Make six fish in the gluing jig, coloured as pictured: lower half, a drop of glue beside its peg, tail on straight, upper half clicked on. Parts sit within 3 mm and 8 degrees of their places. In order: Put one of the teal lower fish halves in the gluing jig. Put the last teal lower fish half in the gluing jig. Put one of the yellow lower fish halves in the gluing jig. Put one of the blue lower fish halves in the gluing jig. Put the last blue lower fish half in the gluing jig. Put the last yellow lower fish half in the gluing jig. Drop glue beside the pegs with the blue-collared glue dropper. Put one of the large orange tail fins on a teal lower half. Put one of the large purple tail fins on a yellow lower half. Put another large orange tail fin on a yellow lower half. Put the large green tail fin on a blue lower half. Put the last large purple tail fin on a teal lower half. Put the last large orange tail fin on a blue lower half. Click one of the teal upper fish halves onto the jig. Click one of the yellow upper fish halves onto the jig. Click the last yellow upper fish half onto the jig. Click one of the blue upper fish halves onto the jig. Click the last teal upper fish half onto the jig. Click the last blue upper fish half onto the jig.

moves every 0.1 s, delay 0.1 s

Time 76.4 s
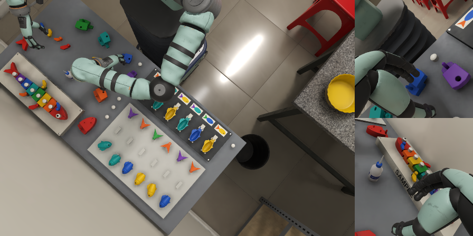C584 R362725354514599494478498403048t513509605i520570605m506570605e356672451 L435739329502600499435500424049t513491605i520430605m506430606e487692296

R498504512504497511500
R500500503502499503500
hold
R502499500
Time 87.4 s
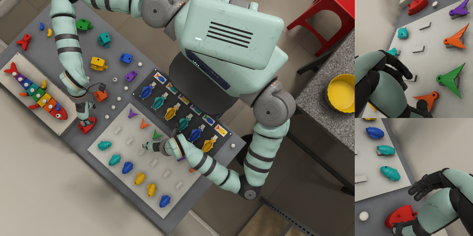C584 R415727276501600500481500402048t513509605i520570605m506570605e412670372 L477743247500600500599500512024t513486591i513436592m505463562e565707212

Lt500499500i500500501m500500501
Rt500498500i500503500m499496499 Li500501500m500500501
Rt499492501i497509501m499485491 Lt500497500i500503500m500500499
Rt500485500i495513500m499473477 Lt501494499i501505498m500500497
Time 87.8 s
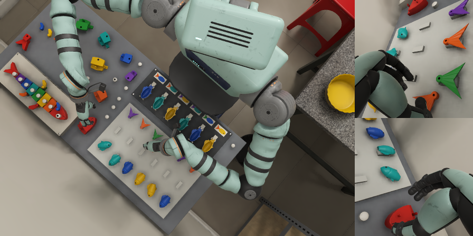C584 R415727276501600500481500402048t513509605i520570606m505569605e412670372 L477743247500600500599500512020t513484590i514440591m505463562e565707212

Rt500484498i495513498m500473467
Rt501489498i496510498m501484468 Lt500496499m500500497
Rt500494498i497506498m501494481 Lt500498500
Lm500500497
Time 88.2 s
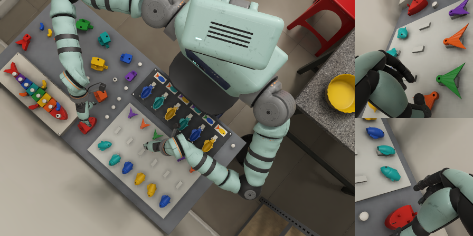C584 R415727276501600500481500402057t513492604i514586605m505538571e412670372 L477743247500600500599500512012t514478589i515444590m505463559e565707212

Rm500500497
Rt500499500 Lm500500498
Rm500500499 Lt500506501i499494502m500500506
Lm500501506
Lm500500505
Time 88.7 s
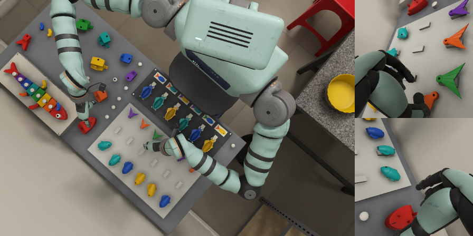C584 R415727276501600500481500402061t513489603i513589604m505537562e412670372 L477743247500600500599500512012t514478590i515443590m505463557e565707212

hold
Lt500501500
Lm500500501
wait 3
R504500492500505500500t500502501i500494502 L502495500
R506502482500511500500t500508501i500488496 L502491499
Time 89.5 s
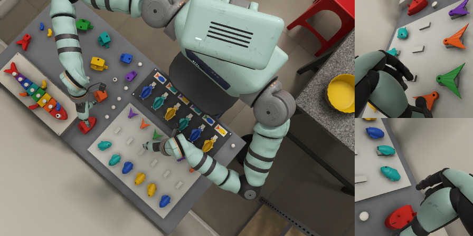C584 R415727276501600500481500402061t513489603i513589604m505537562e412670372 L477743247500600500599500512019t514483590i514439591m505464563e565707212

R509504471500517500500t500510498i500484489 L503488496500502500500
R512507462500522501500t500512494i500487487 L504486492500504500500
R514508456500526501500i500490491 L507486487500506500500
R515508453500529501500i501491497 L510486483500508500500
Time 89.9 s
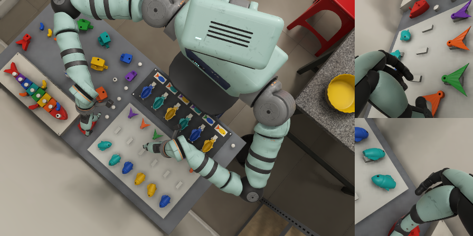C584 R418729264501600500458500409042t512499602i513571595m505537562e410676358 L478739245500600500600500509019t514483590i514439591m505464563e566704210

R515508452500529501500t501500490i500497499 L512485480500509500500
R515508452500529501500t500501488i501497500 L513485479500509500500
R515508452500529501500t500509491i500498500 L512485479500509500500
R515508453500529501500t500510495 L511486480500508500500
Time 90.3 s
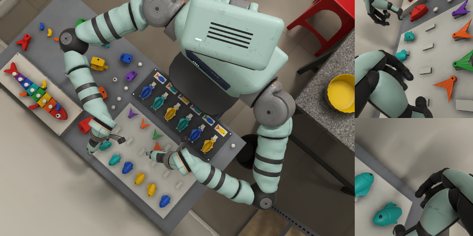C584 R424734243501600500423501436031t513506596i513564592m505537562e416683329 L483733236500600500600500496019t514483590i514439591m505464563e574697206

R514508455500528501500t499500500i500497499 L510487483500507500500
R513508458499526501500t500501500i501495499m500500498 L509489486500506500500
R511506467499520501500t501503499i500501500m500499500 L507491489500505500500
R508504477499515501500t501503498i500499500 L504493493500504500500
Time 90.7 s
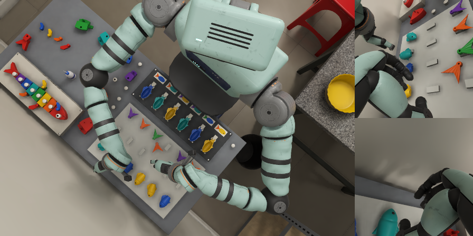C584 R430738223501600501404501473024t513512592i514560591m505537562e434686302 L487728228500600500599500485019t514483590i514439591m505464563e581691205

R504501489499508501500t501503499i500503501m500500501 L502495498
Ri500502500
Rt500501500
R500499502500500500500
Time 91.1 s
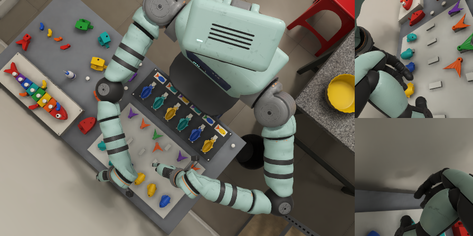C584 R432739216500600500401500487020t514516591i514562592m505536562e444686294 L489727226500600500598500481019t514483590i514439591m505464563e583689204

hold
hold
hold
hold
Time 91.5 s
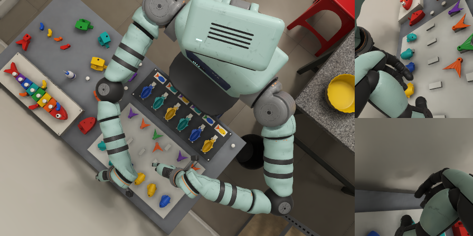C584 R432740216500600500401500487020t514517591i514562591m505537562e444686293 L489727226500600500598500481019t514483590i514439591m505464563e583689204

R499498503 L499498502
R498498504 L498499502
L499499502
hold
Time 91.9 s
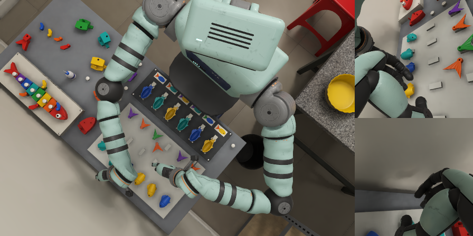C584 R432739216500600500401500487020t514517591i514562591m505537562e444686294 L488727226500600500598500482019t514483590i514439591m505464563e582689204

hold
B498500500
B491502500
B479505500
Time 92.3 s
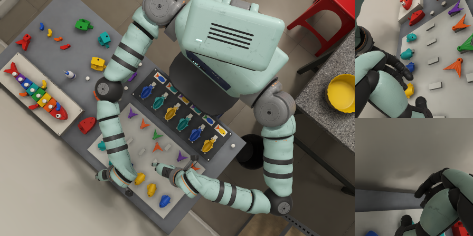C584 R432740217500600500401500487020t514517591i514562591m505537562e444686294 L489727226500600500598500482019t514483590i514439591m505464563e583689205

R503495504 B466508500
L505496504499500500500 B456511501
L504496504 B448513501
B442514500
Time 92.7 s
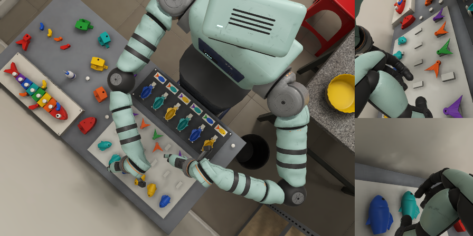C584 R446739226500600500401500486020t514517591i514562591m505537562e455686302 L503727236500600499598500482019t514483590i514439591m505464563e594689213

B441514500
B443514501
B447513501
B455511501
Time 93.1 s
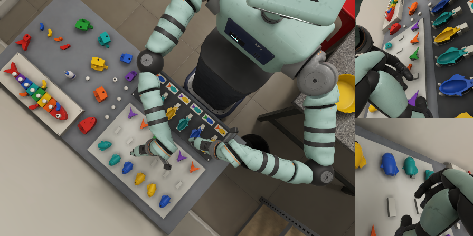C584 R468739242500600500401500486020t514517591i514562591m505537562e477686317 L525726251500600499598500482019t514483590i514439591m505464563e615689228

B465508500
B477505500
B490502500
hold
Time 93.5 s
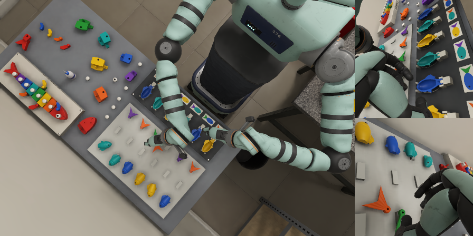C584 R480739250499600500401499486020t514517591i514562591m505537562e491686326 L536726260500600499598500482019t514483590i514439591m505464563e628689237

hold
hold
hold
hold
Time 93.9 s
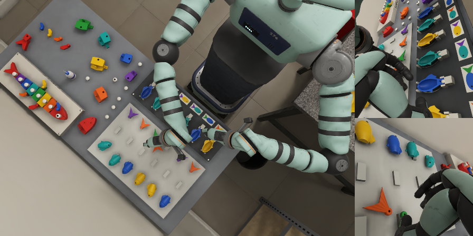C584 R479740249500600500401500486020t514517591i514562591m505537562e491686327 L535727259501600500598499482019t514483590i514439591m505464563e629689238

hold
hold
hold
hold
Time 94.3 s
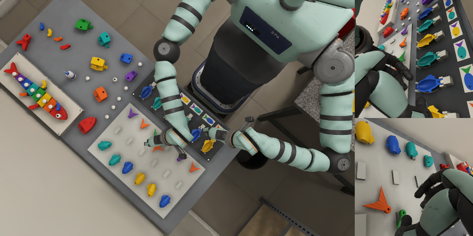C584 R479739249500600500401500486020t514517591i514562591m505537562e491686327 L536727259500600500598500482019t514483590i514439591m505464563e629689238

R499501501
R498505500
R497508498
R496508498
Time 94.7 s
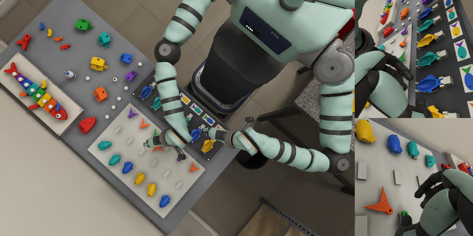C584 R478741249500600500401500486020t514517591i514562591m505537562e491686326 L536727259500600499598500482019t514483590i514439591m505464563e629689238

hold
R500500501
hold
hold
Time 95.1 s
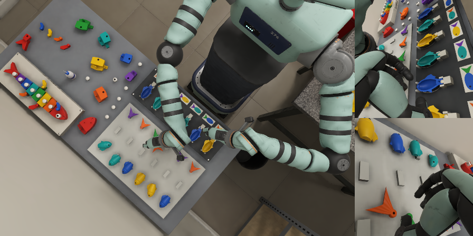C584 R477744248500600500401500486020t514517591i514562591m505537562e493688325 L536727259500600500598500482019t514483590i514439591m505464563e629689238

R500507501
R500516500499500499500
R500517500
R500515501
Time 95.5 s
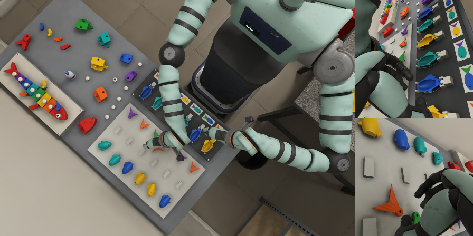C584 R477748247501600500401501486020t514517591i514562591m505537562e495689325 L536727259500600500598500482019t514483590i514439591m505464563e629689238

R501512502
R501508503
R500505502
R500503502
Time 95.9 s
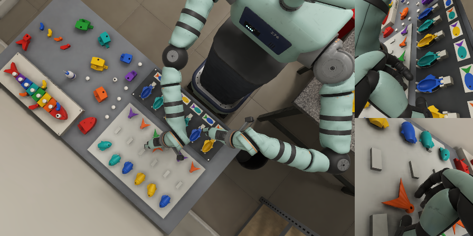C584 R478754247501600500401501486020t514517591i514562591m505537562e498692324 L536727259500600500598500482019t514483590i514439591m505464563e629689238

hold
R500500502
R500499502
hold
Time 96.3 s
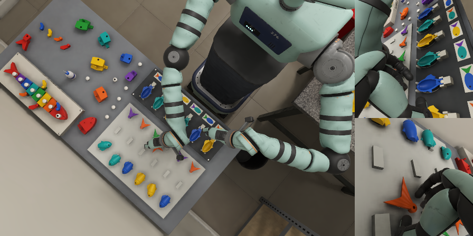C584 R477755247500600499401500486020t514517591i514562591m505537562e499693324 L536727259500600500598500482019t514483590i514439591m505464563e629689238

hold
Rt500503500i500498501
Rt500505500i500495501
hold
Ri500495500
Ri501495500
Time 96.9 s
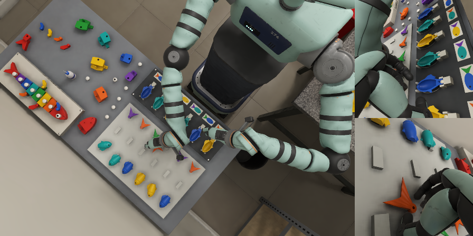C584 R477755247500600499401500486014t514521591i514559592m505537562e499693324 L536727259500600500598500482019t514483590i514439591m505464563e629689238

Rt501502500i501495500
Rt501502500i501495500
Rt500503500i500495500
Rt500503500i500495500
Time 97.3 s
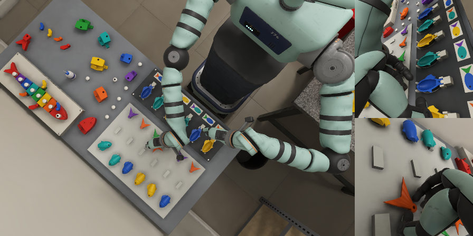C584 R477755247500600499401500486009t515523591i515553592m505537562e499693324 L536727259500600500598500482019t514483590i514439591m505464563e629689238

Rt500503500i500495500
Rt500503500i501495500
Rt500503500i501495500
Rt500499500i500499500
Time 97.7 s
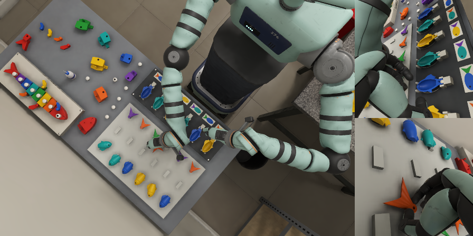C584 R477755247500600500401500486003t515526591i515549592m505537562e499693324 L536727259500600500598500482019t514483590i514439591m505464563e629689238

Rt500501498i500498498m500500499
Rt500503498i500497498m500500497
R500495502
R500490503t501504499i501496499m500500497
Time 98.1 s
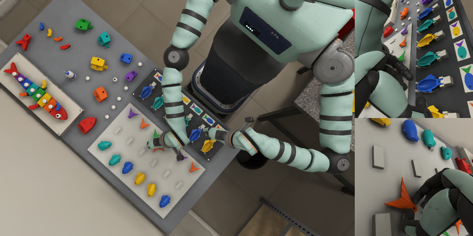C584 R478755247501600500401501486003t514526590i515548591m505537561e499693324 L536727259500600500598500482019t514483590i514439591m505464563e629689238

R500488503m500500497
R500488502i501495498
R501486502m500500497
R501485502
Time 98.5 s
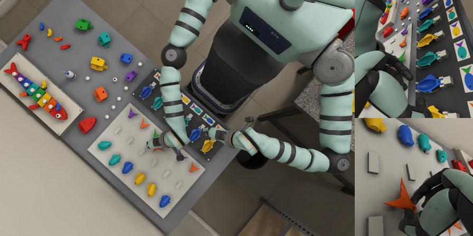C584 R478751247500600499401500486003t515526591i516547592m505537557e497691325 L536727259500600500598500482019t514483590i514439591m505464563e629689238

R500490502
Rt500505498m500501498
R500498502
hold
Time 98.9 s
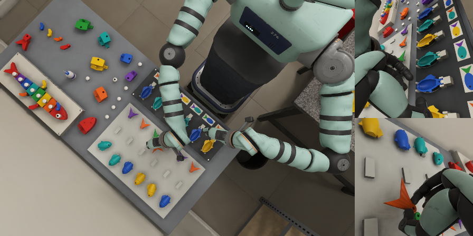C584 R478748247500600500401500486004t515526591i516547592m505537555e495690325 L536727259500600500598500482019t514483590i514439591m505464563e629689238

R500496502
R500488503
R500480504500498500500
R501479509500486500500e474491516
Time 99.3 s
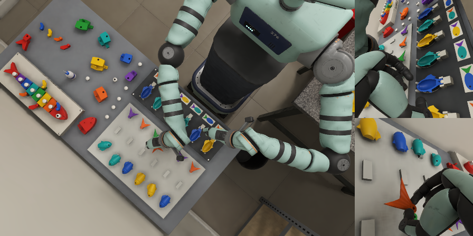C584 R478745247501600500401500486004t515526591i516547592m505538554e495689325 L536727259500600500598500482019t514483590i514439591m505464563e629689238

R502483517499472500500e457493531
R503491526498465499500e453497542
R504497531499464499500e459502547
R505498532499464499500e466503547
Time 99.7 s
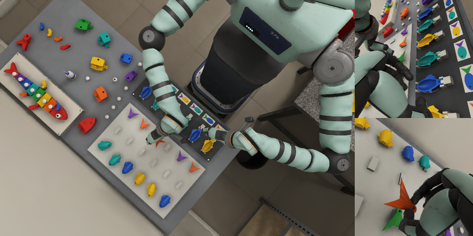C584 R478739255501600498415500447004t515526591i516547592m505538554e478686338 L535727259500600500598500482019t514483590i514439591m505464563e629689238

R505498532499463498500e471501547
R505499532499463498500e476499545
R505499531500463498500
R505499531500463498500
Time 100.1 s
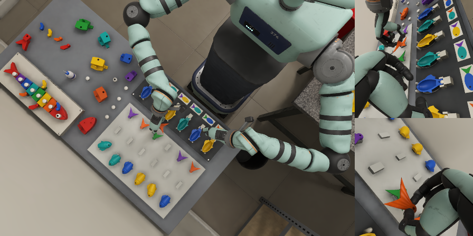C584 R481739269503600498456500410004t515526591i516547592m505538554e465686358 L536727259500600500598500482019t514483590i514439591m505464563e629689238

R504499531499463498500
R504499531500463498500
R505499531500463498500
R505499531500464498500
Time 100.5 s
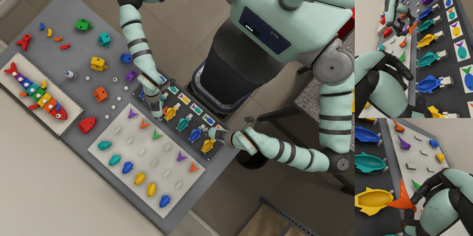C584 R482739282505600501510500401004t515526591i516547592m505538554e459684374 L535727259500600500598500482019t514483590i514439591m505464563e629689238

R505499530500464498500
R505500529501463498500
R505502527501464498500
R504508519500473499500
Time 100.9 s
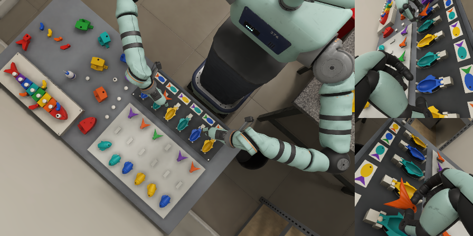C584 R484740295506600505561500420004t515526591i516547592m505538554e458684381 L535727259500600499598500482019t514483590i514439591m505464563e629689238

R503514510500483499500
R501510505501491499500
hold
R501499501
